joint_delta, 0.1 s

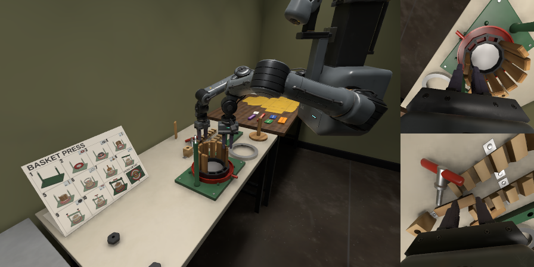R joints 95 29 -118 66 -68 14 1, 599 -285 58, -1 -2 -100, -79 -61 2, 39. L joints 112 12 -113 100 -68 18 88, 455 27 173, 0 0 -100, 100 1 0, 24. Torso joints 348. Base. Camera 517 903 664, 7 -90 -44, -100 -7 -2

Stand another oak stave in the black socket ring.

R493493522483477492587499 L500501500500500500500500 B500500500
